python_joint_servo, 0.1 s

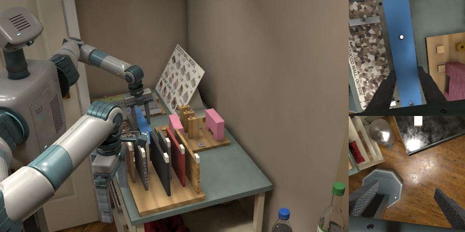R joints 109 59 -88 130 -71 98 -108, 439 -282 380, 0 0 -100, 0 -100 0, 128. L joints 111 114 -130 131 -115 77 -37, 273 557 99, 7 4 -100, 87 49 8, 49. Torso joints 836. Base. Camera 785 -1100 1146, -18 84 -51, 98 19 -4
right.servo_j([1.905, 1.028, -1.539, 2.260, -1.233, 1.703, -1.883])
right.gripper.move(0.128)
left.servo_j([1.934, 1.990, -2.277, 2.294, -2.002, 1.345, -0.652])
left.gripper.move(0.049)
torso.move(0.836)
base.move(0.000, 0.000, 0.000)

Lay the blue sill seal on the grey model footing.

right.servo_j([1.903, 1.028, -1.539, 2.260, -1.234, 1.702, -1.884])
left.servo_j([1.912, 1.968, -2.319, 2.275, -2.031, 1.288, -0.634])
left.gripper.move(0.043)
